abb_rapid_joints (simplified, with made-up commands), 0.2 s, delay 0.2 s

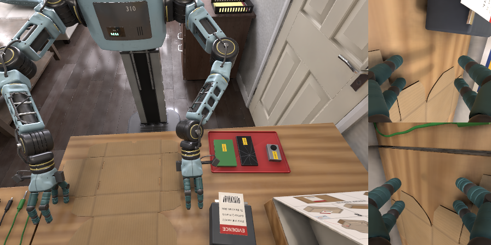R joints 73 32 -91 61 53 -42 -133, 716 -231 841, 64 0 -77, -77 0 -64, 73, tips 19 -46 131, 19 43 131, -19 43 131, -19 -46 131. L joints 73 33 -93 66 42 -40 -121, 714 217 844, 71 0 -71, 71 0 71, 74, tips 19 46 131, 19 -44 131, -19 -44 131, -19 45 131. Torso joints 683. Base. Camera 893 173 1478, -61 5 -79, 8 100 0
T_ROB_R: MoveAbsJ [72.8,31.7,-90.8,61.2,52.6,-42.3,-132.9], v10, fine, tool0;
T_ROB_R: g_MoveTo 72.6;
T_ROB_R: Set_thumb [18.6,-45.9,131.4];
T_ROB_R: Set_index [18.6,42.9,131.1];
T_ROB_R: Set_middle [-18.6,43.1,131.0];
T_ROB_R: Set_ring [-18.6,-45.7,130.9];
T_ROB_L: MoveAbsJ [72.7,32.8,-93.4,66.4,42.2,-40.4,-121.5], v10, fine, tool0;
T_ROB_L: g_MoveTo 73.6;
T_ROB_L: Set_thumb [18.6,46.0,131.4];
T_ROB_L: Set_index [18.6,-43.8,131.1];
T_ROB_L: Set_middle [-18.6,-43.8,131.1];
T_ROB_L: Set_ring [-18.6,45.3,130.9];
Set_torso [682.8];
Set_base [0.0,0.0,0.0];

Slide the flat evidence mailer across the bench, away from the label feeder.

T_ROB_R: MoveAbsJ [73.2,40.7,-91.1,78.2,55.8,-53.2,-130.0], v400, fine, tool0;
T_ROB_R: g_MoveTo 80.7;
T_ROB_R: Set_thumb [18.6,-46.2,131.3];
T_ROB_R: Set_index [18.6,51.2,131.1];
T_ROB_R: Set_middle [-18.6,51.5,131.2];
T_ROB_L: MoveAbsJ [74.1,40.6,-93.7,80.6,51.6,-50.8,-124.9], v300, fine, tool0;
T_ROB_L: g_MoveTo 79.2;
T_ROB_L: Set_thumb [18.6,46.2,131.3];
T_ROB_L: Set_index [18.6,-49.7,131.1];
T_ROB_L: Set_middle [-18.6,-49.7,131.2];
T_ROB_L: Set_ring [-18.6,45.7,130.9];
Set_base [0.0,0.1,0.0];
